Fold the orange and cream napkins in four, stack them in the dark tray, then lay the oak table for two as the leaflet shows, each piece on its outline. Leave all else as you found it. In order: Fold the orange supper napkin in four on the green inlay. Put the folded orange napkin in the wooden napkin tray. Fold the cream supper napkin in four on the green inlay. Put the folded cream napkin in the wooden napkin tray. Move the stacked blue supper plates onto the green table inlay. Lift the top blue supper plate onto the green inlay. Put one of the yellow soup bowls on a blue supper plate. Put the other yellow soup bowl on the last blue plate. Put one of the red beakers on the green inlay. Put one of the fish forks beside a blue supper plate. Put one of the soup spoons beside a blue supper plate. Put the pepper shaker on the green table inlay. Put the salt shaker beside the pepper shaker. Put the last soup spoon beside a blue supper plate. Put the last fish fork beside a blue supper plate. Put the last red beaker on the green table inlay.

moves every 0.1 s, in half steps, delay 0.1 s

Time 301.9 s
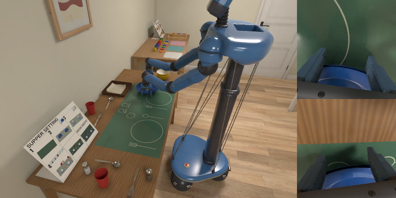C535 R499732666499598480600499491076e562668626 L493733604502598519400500509076e542669531

L503488512
R501496483 L505488509
R507498479 L507490504
R511498472 L514490498
R517498466 L520490490
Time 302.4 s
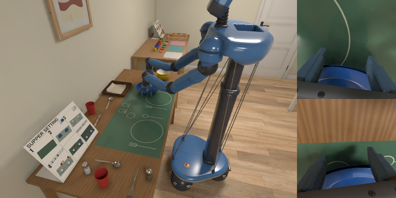C535 R500732665499598480600499490076e562669626 L494733603502598519400500510076e543670530

R521498463 L523490487
R521498463 L525492485
R521498463 L524492483
R521498465 L524492481
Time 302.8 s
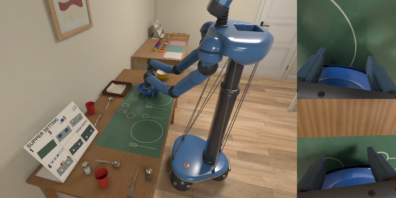C535 R504732660499598480600499491076e567675621 L498733598502598519400500509076e548676525

R520498467 L522494481
R520498469 L522494481
R522498469 L523494479
R522498469 L523496479
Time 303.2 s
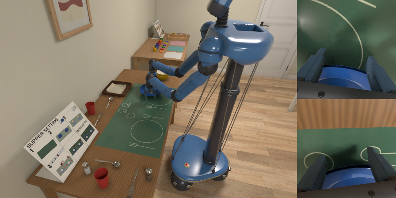C535 R509733654499598480600499491076e572680616 L503733592502598520400500509076e552681519

R522498469 L523496479
R521498471 L521494478
R521498471 L521496478
R521498471 L523498477
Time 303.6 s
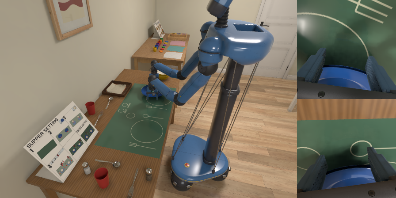C535 R514733648499598479600499491076e577684612 L507733587502598520400500509076e557685513

R521498471 L523498477
R521500471 L523500477
R521502471 L521500478
R521502471 L521500478
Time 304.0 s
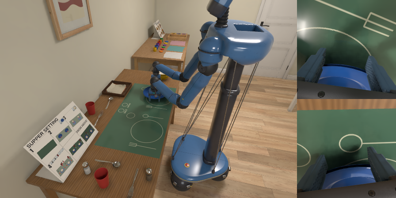C535 R518734643499598479600499491076e582687607 L512734581502598520400500509076e561689508

R521504471 L521502478
R521504471 L523504477
R521504471 L521504478
R520504474 L519504480
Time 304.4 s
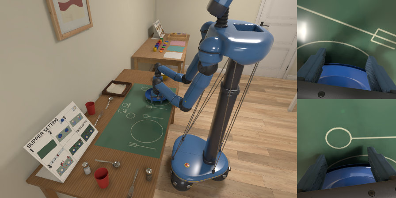C535 R523736637499598479600499491076e587690603 L517735575502598520400500509076e565691502

R513502480 L515502487
R508500485 L509498495
L504496501
hold
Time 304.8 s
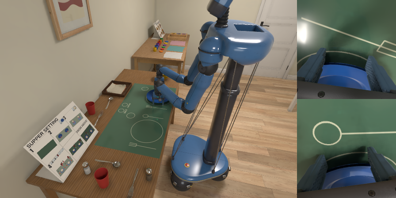C535 R526737634499598479600499491076e591692600 L520737571502598520400500509076e569692499

R500496494
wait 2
R501498496 L502496506
R501500496
R501500496 L500498506
